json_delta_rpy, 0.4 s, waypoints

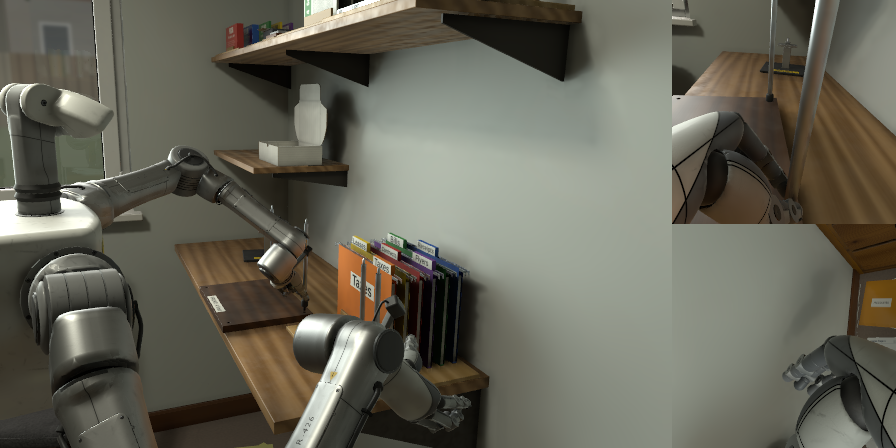R 539 -404 213, 85 49 -17, 23 -66 -71, 104, tips 9 -10 133, 25 112 135, 7 113 135, -11 113 131. L 725 333 73, 63 2 -77, 0 -100 -3, 0, tips 17 -40 134, 17 -62 135, 7 -48 68, -11 -47 60. Base. Camera -26 -978 619, 53 82 -22, 84 -54 2

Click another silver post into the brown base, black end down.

{"right": {"position": {"x": -0.1, "y": 0.3, "z": 0.2}, "index": {"index_x": 0.0, "index_y": -0.1, "index_z": 0.0}, "ring": {"ring_x": 0.0, "ring_y": -0.1, "ring_z": 0.0}}, "left": {"position": {"x": -0.5, "y": 0.3, "z": -9.8}, "thumb": {"thumb_x": 3.8, "thumb_y": -33.1, "thumb_z": -16.6}, "index": {"index_x": 6.5, "index_y": 32.1, "index_z": -17.7}, "middle": {"middle_x": -0.1, "middle_y": 0.6, "middle_z": 0.3}, "ring": {"ring_x": 0.0, "ring_y": 0.6, "ring_z": 0.1}}}
